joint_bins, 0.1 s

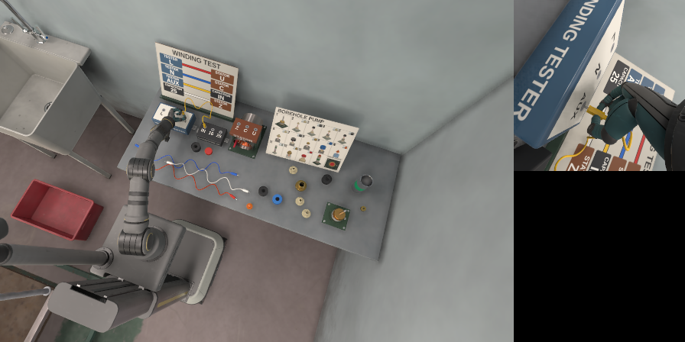R joints -16 67 8 69 -134 28 68, 709 150 84, 64 -57 -52, 65 76 -3, 3, tips 14 27 90, 15 48 92, 5 38 52. Torso joints 596. Base. Camera 127 -429 1416, 30 9 -95, 34 -94 2

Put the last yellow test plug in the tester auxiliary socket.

128 130 128 127 126 129 129 0 128 130 127 128 126 128 128 128 128 128 128 128 128
